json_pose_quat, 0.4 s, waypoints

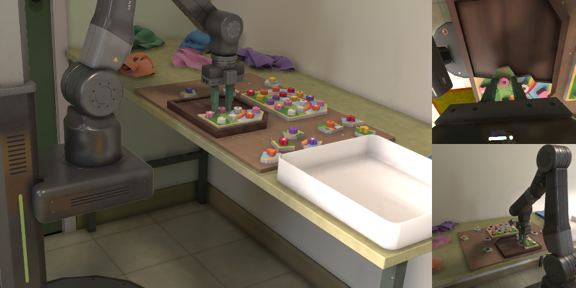R 423 -34 53, 0 0 -100, 100 -2 0, 32. Base. Camera -519 -1417 632, 52 77 -38, 84 -54 4
{"arm": {"position": [0.423, -0.034, 0.053], "rotation": [0.001, 0.713, 0.701, -0.001], "gripper": 0.032}, "base": [0.000, 0.000, 0.000]}

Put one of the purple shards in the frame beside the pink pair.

{"arm": {"position": [0.430, -0.046, 0.077], "rotation": [-0.001, 0.711, 0.703, 0.000]}, "base": [0.000, 0.000, 0.001]}
